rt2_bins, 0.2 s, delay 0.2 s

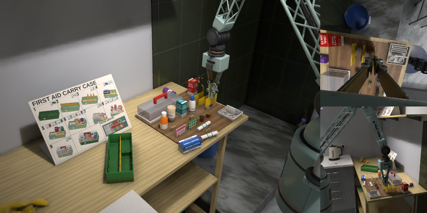R 662 -125 99, 0 0 -100, -100 0 0, 2. Camera -123 1015 847, 62 -58 -52, -69 -73 0

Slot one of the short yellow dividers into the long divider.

0 129 153 154 129 128 122 255
